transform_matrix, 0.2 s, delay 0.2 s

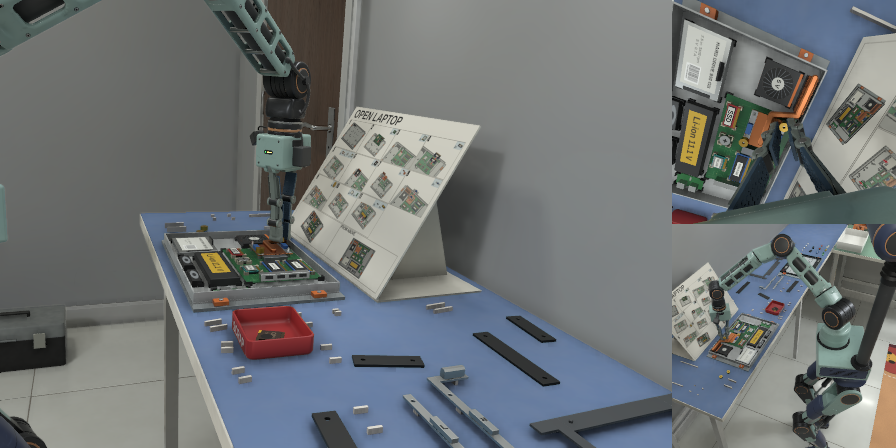R 571 -87 44, 0 0 -100, 95 32 0, 14. Base. Camera -89 -987 329, 65 73 -23, 76 -65 7
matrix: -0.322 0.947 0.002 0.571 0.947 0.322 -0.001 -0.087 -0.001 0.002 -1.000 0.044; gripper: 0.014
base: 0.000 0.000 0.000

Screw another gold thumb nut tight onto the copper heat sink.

matrix: -0.019 1.000 0.002 0.571 1.000 0.019 -0.002 -0.087 -0.002 0.002 -1.000 0.042; gripper: 0.000
